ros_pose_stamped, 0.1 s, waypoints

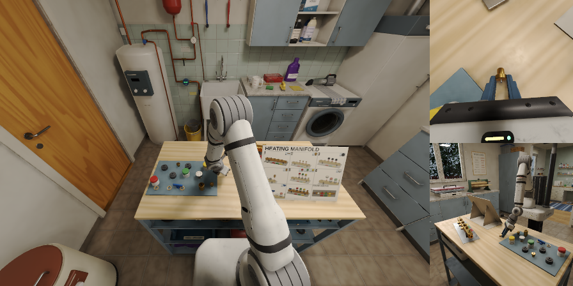R 562 92 16, 39 -32 -87, -64 -76 -1, 22. Base. Head 0 42. Camera 7 150 753, 74 0 -67, 0 -100 0
pose: {position: {x: 0.5617, y: 0.0922, z: 0.0163}, orientation: {x: 0.907, y: -0.332, z: 0.245, w: 0.085}}
gripper: {position: 0.0216}
base: {forward: 0.0000, left: 0.0000, turn_left: 0.000}
head: {pan: 0.001, tilt: 0.734}

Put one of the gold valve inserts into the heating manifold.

pose: {position: {x: 0.5625, y: 0.0912, z: 0.0271}, orientation: {x: 0.908, y: -0.331, z: 0.243, w: 0.086}}
gripper: {position: 0.0008}
base: {forward: 0.0009, left: -0.0001, turn_left: 0.001}
head: {pan: -0.005, tilt: 0.734}
